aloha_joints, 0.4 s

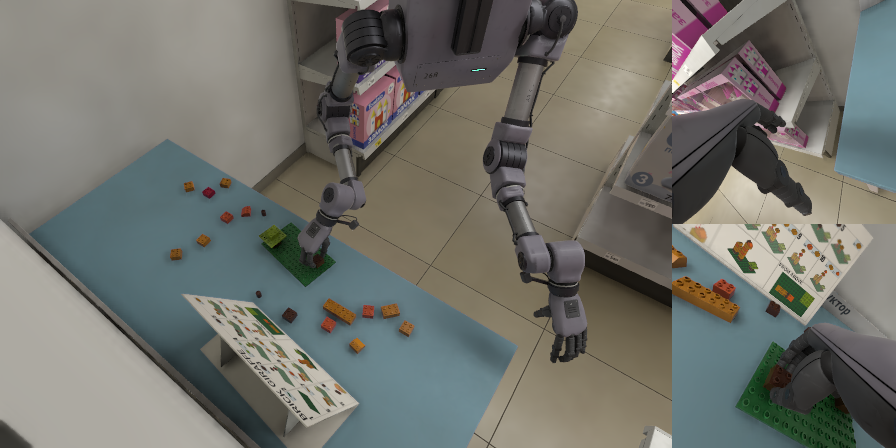R joints -33 11 106 -30 -57 76, 255 -406 36, 2 -3 -100, 57 -82 3, 26, tips 14 26 124, 22 66 126, 5 67 125, -12 43 56, -28 40 51. L joints 24 -15 66 -18 -54 8, 621 140 103, 0 0 -100, -100 0 0, 96, tips 15 12 123, 26 -105 124, 5 -106 125, -16 -106 122, -40 -102 103. Torso joints 548. Base. Camera 972 -408 1121, -61 6 -79, 14 99 -4
[0.422, -0.264, 1.143, -0.321, -0.937, 0.135, 1.00, 0.015, 0.012, 0.123, 0.026, -0.105, 0.124, 0.005, -0.106, 0.125, -0.016, -0.106, 0.122, -0.040, -0.102, 0.103, -0.581, 0.186, 1.850, -0.527, -0.989, 1.323, 0.27, 0.014, 0.026, 0.124, 0.022, 0.066, 0.126, 0.005, 0.067, 0.125, -0.012, 0.043, 0.056, -0.028, 0.040, 0.051, 0.548, 0.000, 0.000, 0.000]

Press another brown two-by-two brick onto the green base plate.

[0.422, -0.264, 1.143, -0.321, -0.937, 0.135, 1.00, 0.015, 0.012, 0.123, 0.026, -0.105, 0.124, 0.005, -0.106, 0.125, -0.016, -0.106, 0.122, -0.040, -0.102, 0.103, -0.578, 0.184, 1.828, -0.525, -0.964, 1.324, 0.11, 0.017, 0.051, 0.116, 0.021, 0.052, 0.121, 0.005, 0.055, 0.120, -0.012, 0.042, 0.056, -0.027, 0.040, 0.051, 0.548, 0.000, 0.000, 0.000]
